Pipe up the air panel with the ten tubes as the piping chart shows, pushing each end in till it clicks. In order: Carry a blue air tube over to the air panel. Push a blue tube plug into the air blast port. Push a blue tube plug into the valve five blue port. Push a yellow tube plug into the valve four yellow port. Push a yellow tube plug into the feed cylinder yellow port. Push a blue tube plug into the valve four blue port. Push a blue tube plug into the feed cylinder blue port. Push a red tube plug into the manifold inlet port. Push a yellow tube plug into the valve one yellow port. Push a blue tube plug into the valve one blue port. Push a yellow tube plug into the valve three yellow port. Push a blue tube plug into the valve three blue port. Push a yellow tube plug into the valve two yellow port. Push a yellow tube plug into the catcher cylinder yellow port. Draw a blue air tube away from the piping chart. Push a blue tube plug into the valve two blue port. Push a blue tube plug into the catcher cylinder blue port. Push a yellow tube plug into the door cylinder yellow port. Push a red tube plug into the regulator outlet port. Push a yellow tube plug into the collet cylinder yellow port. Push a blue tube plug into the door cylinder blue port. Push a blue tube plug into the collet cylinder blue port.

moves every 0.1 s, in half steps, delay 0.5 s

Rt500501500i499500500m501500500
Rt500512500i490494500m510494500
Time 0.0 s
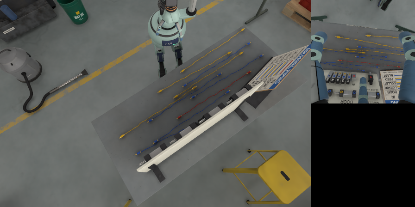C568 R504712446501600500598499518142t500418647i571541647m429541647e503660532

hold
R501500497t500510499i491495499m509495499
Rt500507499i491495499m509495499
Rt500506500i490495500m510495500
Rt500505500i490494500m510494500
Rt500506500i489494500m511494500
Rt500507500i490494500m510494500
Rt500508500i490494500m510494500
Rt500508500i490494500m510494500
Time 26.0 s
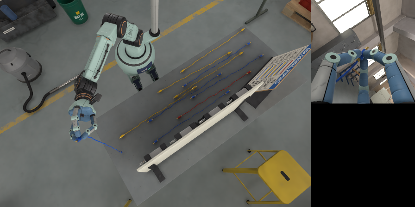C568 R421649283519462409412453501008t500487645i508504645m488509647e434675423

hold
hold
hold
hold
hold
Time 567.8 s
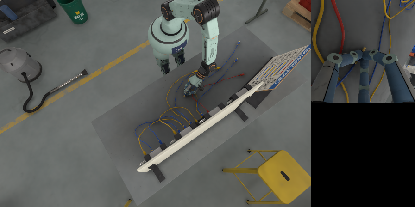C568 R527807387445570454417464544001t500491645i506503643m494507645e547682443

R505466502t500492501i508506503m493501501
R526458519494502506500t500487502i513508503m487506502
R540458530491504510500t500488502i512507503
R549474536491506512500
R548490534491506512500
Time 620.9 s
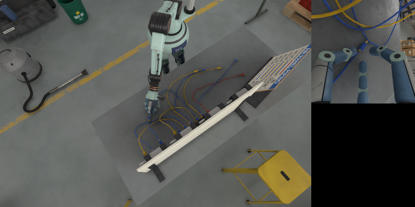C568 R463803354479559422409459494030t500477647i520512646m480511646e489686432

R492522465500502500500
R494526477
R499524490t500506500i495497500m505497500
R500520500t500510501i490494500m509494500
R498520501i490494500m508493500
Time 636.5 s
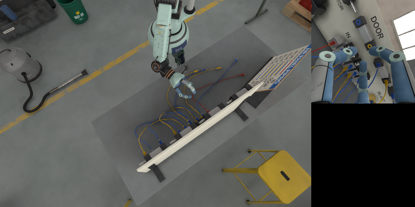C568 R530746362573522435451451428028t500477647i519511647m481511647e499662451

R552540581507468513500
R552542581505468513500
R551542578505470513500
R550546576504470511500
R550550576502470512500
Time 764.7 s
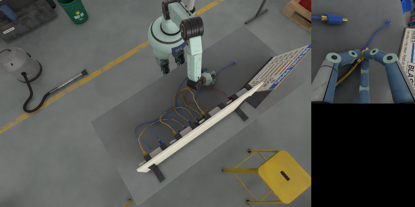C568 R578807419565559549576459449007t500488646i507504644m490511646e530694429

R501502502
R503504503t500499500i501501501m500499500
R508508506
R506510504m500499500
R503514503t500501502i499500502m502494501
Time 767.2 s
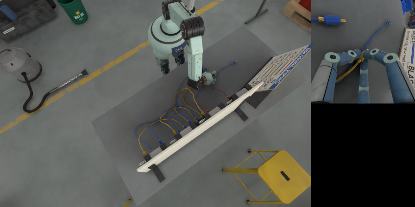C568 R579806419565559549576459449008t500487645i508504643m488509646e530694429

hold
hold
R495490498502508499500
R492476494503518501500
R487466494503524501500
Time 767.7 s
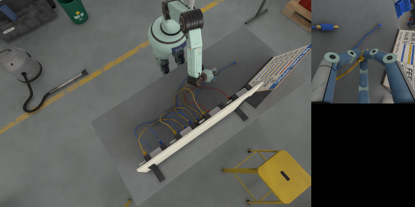C568 R578796419565559548576459449008t500487645i507503644m488509646e529686433

R487460494503528501500
R486458490503532501500
R486456490504534501500
R488456489504532501500
R489456487504532499500
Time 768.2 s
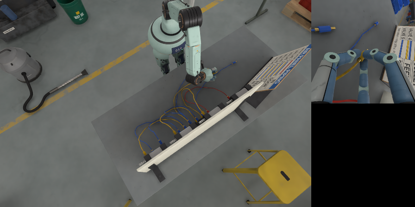C568 R577792418568559543571460442008t500487645i507503644m488509646e527683434

R490454484504532499500
R490454482506532500500
R491454480506530500500
R494454477508532499500
R495456474508532499500
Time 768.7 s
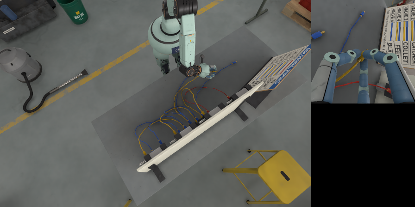C568 R573781414578558523551462422008t500487645i507503644m488509646e521671442

R496456470508532499500
R497458467508532497500
R497460467509532495500
R499464466509530495500
R500466464507530495500
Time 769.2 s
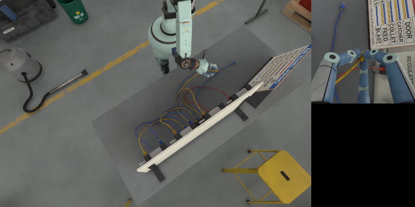C568 R571768409583556502525468409008t500487645i507503644m488509646e517661453

R500470464507532495500
R500470464506532494500
R500474464506532492500
R501476461506532492500
R502480459504532492500t500504498i497498498m507494496
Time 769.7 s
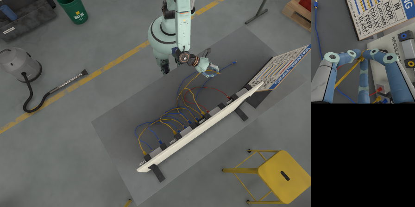C568 R570757399582554482496475403008t500487645i507503644m488509646e516655461

R506480456504532492500t500503499i498499499m505495497
R511484452504532492500m506495497
R516488443504530492500t500504498i496499498m507494496
R526500436502524495500t500506497i495498497m508494495
R533508431503518497500m508493495
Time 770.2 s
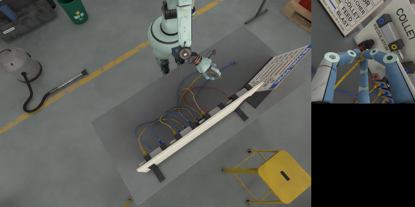C568 R570750388578550462466482408008t500487645i507503643m488509646e516652467

R531516443
R526516459501502502500
R514510480
Rt500504498i497499498m506494496
Rt500503499i498500499m505495497
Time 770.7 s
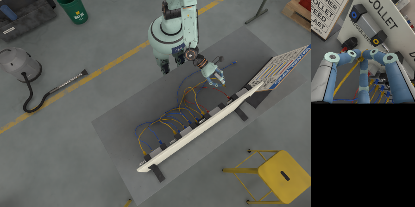C568 R574747373569547445443489419008t500487645i507503643m488509646e520653465

hold
R500500500499500498500
R502500495492500494500
R506500492487500492500
R509500488489500493500
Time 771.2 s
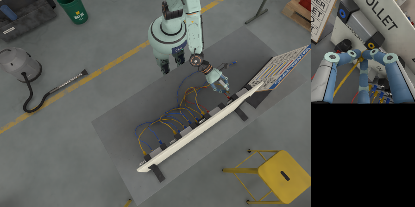C568 R578750365567548444441489420008t500487645i507503643m488509646e523657459

R509498488
R506500492
R501500497
hold
hold
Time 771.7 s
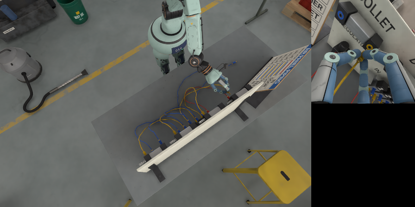C568 R579749364569542441440487421008t500487645i507503643m488509646e523658458

R500502500
R499502498
R501502497
R502500495
R502500495
R503500497
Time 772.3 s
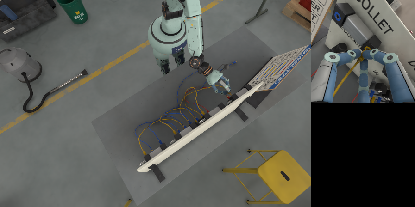C568 R580749363569541441440486421008t500487645i507503643m488509646e524660456

R503500497
R503500497
R504500494
R506500492
hold
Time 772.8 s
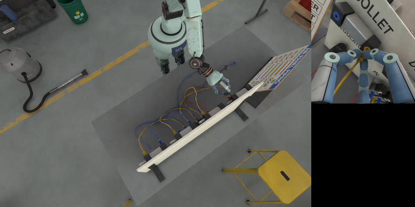C568 R580750362569541441440486421008t500487645i507503643m488509646e524660456

Rt500505498i498499500m507495497
Rt500506497i497498499m508494496
Rt500507497
Rt500505498i498498499m506496497
Rt500502499i499500499m502499499
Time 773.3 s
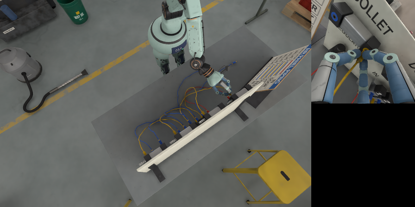C568 R581750361569541441440486421008t500486645i507503643m488508646e524661455

R503502501497502499500t500499500i501501500m499501500
R501504504490508491500t500497500i503502500m497502500
R502506506482516485500t500497500m498501500
R499508504477522483500
R498510505476522481500
R496510506476522481500
R498508505479520482500i504502501
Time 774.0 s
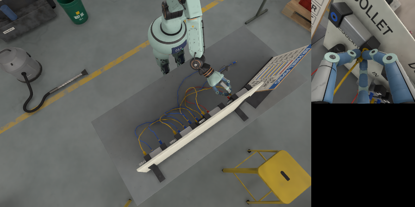C568 R581750361569540440440486421008t500486646i506503643m487509646e525661455

R499504504488512489500t500499501i505504503m499500501
Ri506504503
Rt500498501
Ri503502501
Rt500505500i497499501m505497500
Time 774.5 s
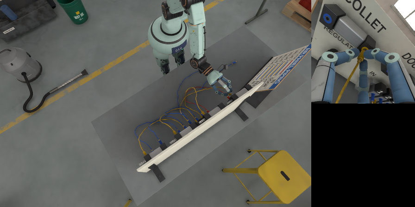C568 R581751362561517423425483436014t500483646i509504643m485510646e530665451

R503504501t500505500
R503506501t500505500m505496500
R501504502t500505500i496497500m505496499
Rt500505500i495497500m500499499
R499498498t500500499
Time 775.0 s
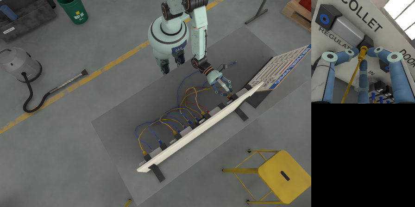C568 R581751362558510419421483441021t500481647i516509646m484510647e532668449

R501496496t500506497i493496496m509494495
R503496490t500515492i483490488m521487487
R508498487t500520488i479487483m527485482
R511500483t500522487i477486482m528484480
R511500483t500524485i475485479m530483477
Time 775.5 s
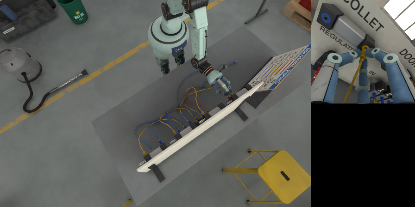C568 R581752363558510419421483441010t500488648i511507648m488508647e533668449

R511500483t500525484i472484477m532481474
R511500483
R510502486
Rm531481475
hold
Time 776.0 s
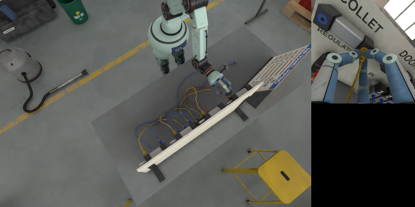C568 R582752361558510419421483441006t500489646i508505645m490507646e533669449

hold
R501500497
R498500505t500519489i478487484m524485483
R498502505t500507496i492495495m509494495
R498500505t500499500i501500500m499500500
Rt500497500i502501500m498501500
Rt500497499i502501499m498501499
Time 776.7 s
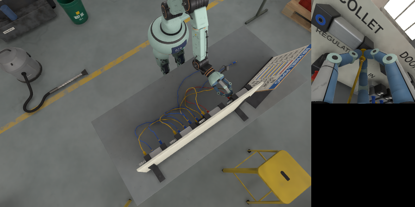C568 R582751360558510419421483441006t500489646i508505645m490506646e533669448

hold
Rt500499500
hold
R499500503t500494501i507504501m494503501
R489492517t500493501
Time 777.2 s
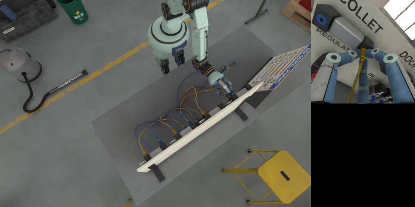C568 R582751360558510419421483441011t500487646i510506646m488508647e533669449

R477484536500498500500i507504501
R472472559501490504500
R478468576502482506500t500499500
R495478587501474510500
R512496589502466512500
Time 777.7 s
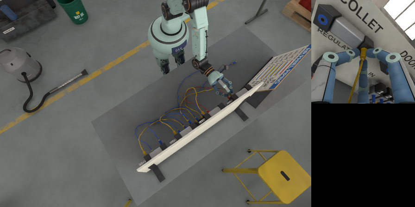C568 R581751361558510419421483441019t500482646i514508646m484510646e533668449

R522510581503462514500
R525518576503462514500
R526522569502462512500
R527526565500462513500
R528528560501462515500
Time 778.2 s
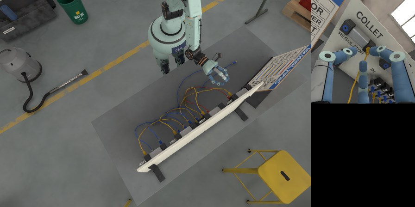C568 R577746380568515429432479430029t500478647i519511646m481511647e526659458

R528530556499462515500
R528532556498462513500
R527534554498462513500
R527534552496462514500
R526536550494464513500
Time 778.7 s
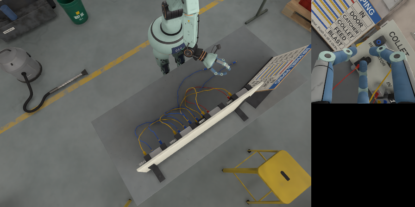C568 R585752400586525455462473412029t500477647i519511646m481511647e524656461

R526540550494464513500
R528542549494464513500
R528544549494462513500
R529546547492462513500
R529552545491464512500
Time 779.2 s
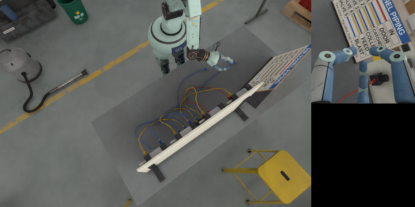C568 R593761415592536485497468405029t500477647i519511646m481511647e526658459

R529556547491466512500
R529564547491466510500
R530570544488466508500
R528576539488468508500
R526578533490472508500
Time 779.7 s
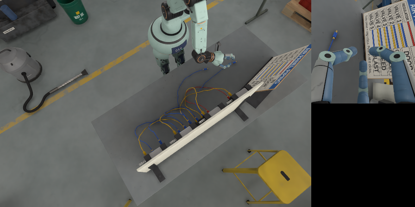C568 R601773429587547513533463413029t500477647i519511646m481511647e532664454

R521568524494480506500
R514550514497490503500
R506526506498496501500
hold
hold
